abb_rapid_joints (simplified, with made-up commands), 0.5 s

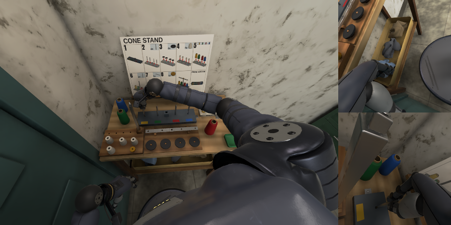R joints 42 38 -49 99 38 -66 24, 586 -165 115, 3 -3 -100, 93 37 2, 0, tips 14 38 125, 24 51 126, 6 55 125, -10 41 60, -22 40 55. L joints -15 14 -25 123 20 -88 -38, 267 97 -22, -13 25 -96, -34 90 28, 96, tips 15 12 123, 21 -106 124, 4 -106 125, -13 -107 122, -28 -104 102. Torso joints 737. Base. Head -33 52. Camera 113 -40 661, 52 -33 -79, -54 -84 0
T_ROB_R: MoveAbsJ [41.7,38.0,-49.5,99.4,37.6,-66.2,24.4], v10, fine, tool0;
T_ROB_R: g_MoveTo 0.0;
T_ROB_R: Set_thumb [14.2,38.5,125.3];
T_ROB_R: Set_index [23.6,51.4,126.0];
T_ROB_R: Set_middle [6.3,54.6,125.2];
T_ROB_R: Set_ring [-9.6,41.5,60.5];
T_ROB_R: Set_little [-21.6,40.3,54.8];
T_ROB_L: MoveAbsJ [-15.2,13.9,-25.2,123.2,20.1,-88.2,-37.8], v10, fine, tool0;
T_ROB_L: g_MoveTo 96.0;
T_ROB_L: Set_thumb [15.0,12.0,123.1];
T_ROB_L: Set_index [21.1,-105.7,124.2];
T_ROB_L: Set_middle [4.0,-106.2,125.3];
T_ROB_L: Set_ring [-12.5,-106.9,121.5];
T_ROB_L: Set_little [-28.1,-104.4,102.2];
Set_torso [736.8];
Set_base [0.0,0.0,0.0];
Set_head [-32.6,52.1];

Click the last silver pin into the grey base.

T_ROB_R: MoveAbsJ [40.9,37.7,-49.7,98.6,37.0,-65.0,24.3], v20, fine, tool0;
T_ROB_R: Set_thumb [16.1,45.7,123.2];
T_ROB_R: Set_index [23.6,52.3,124.9];
T_ROB_R: Set_middle [6.2,52.6,124.2];
T_ROB_R: Set_ring [-9.7,41.3,60.1];
T_ROB_R: Set_little [-20.9,40.4,54.5];
T_ROB_L: MoveAbsJ [-15.1,13.8,-25.2,123.2,20.1,-88.2,-37.8], v10, fine, tool0;
Set_head [-32.4,52.1];
